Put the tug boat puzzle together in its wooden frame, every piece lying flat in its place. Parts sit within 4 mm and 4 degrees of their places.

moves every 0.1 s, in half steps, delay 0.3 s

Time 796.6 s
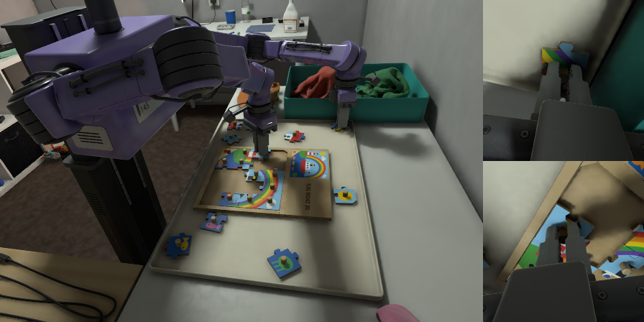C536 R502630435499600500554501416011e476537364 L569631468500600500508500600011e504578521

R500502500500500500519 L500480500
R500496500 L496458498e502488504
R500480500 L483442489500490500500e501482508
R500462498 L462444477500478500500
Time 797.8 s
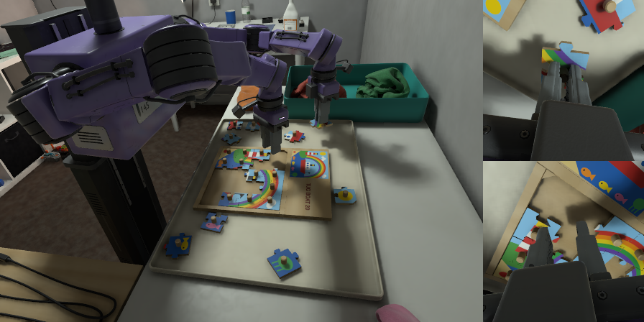C536 R511622426499600500553500415030e474535359 L546618453501600501463500593011e504572526

R581500414498504498500e500526478 L378508422500432502500
R581502414498506498500 L379508425500432502500
R581506414500506498500 L387510429500436502500e523494434
R581508416500506500500 L399512436500442502500
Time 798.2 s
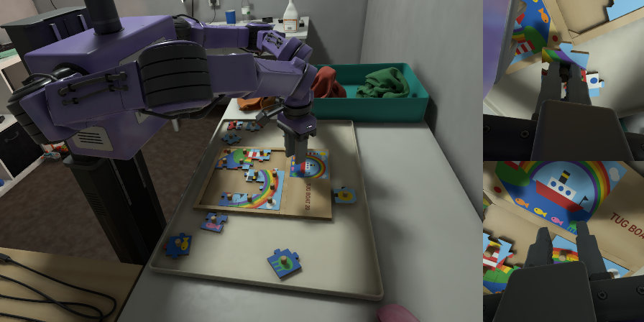C536 R526621411499600500550501413030e473538352 L524618439501600500427501569011e507569522

R574512421 L423512452500456502500
R567516431498504500500 L448510468498470502500
R552520448498504498500 L473516482498484500500
R535520465 L486522493
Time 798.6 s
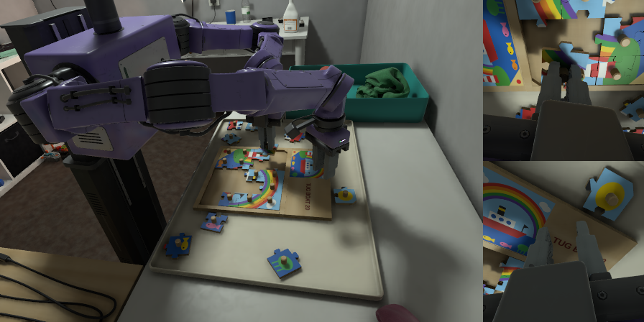C536 R541622395499600500547501412030e474544350 L504620426500600501407500536011e511568511

R517514483 L496520498
hold
R502500500
hold
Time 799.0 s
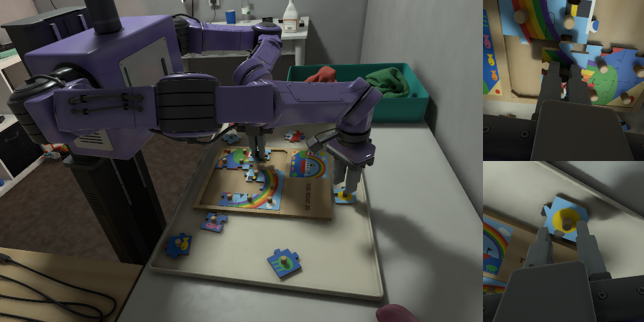C536 R549626386499600500545500411030e476549353 L499623423500600500403500526011e512568505

hold
hold
hold
L500500502
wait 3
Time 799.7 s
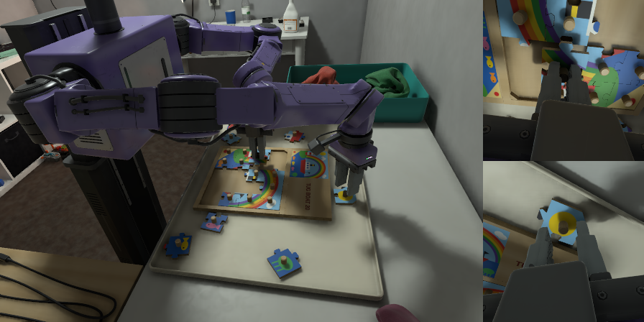C536 R550626386500600500545500411030e476550353 L500624423500600500404500526011e512568505

R500512500e500514498 L500510500
R498522500 L500522502500498500500e496518502
R498528500 L500526502e496520504
R500524500500500500495 L500522500e496520502
R500514500 L500516500
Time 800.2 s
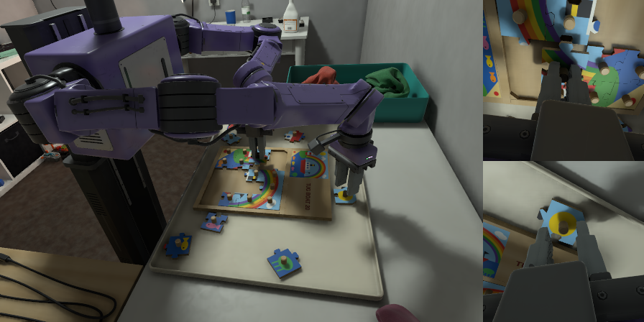C536 R550626386500600500545500411030e476550353 L500624423500600500404500526011e512568506

R500508500500500500482 L498514500
L500510500
R500504500 L500508500
hold
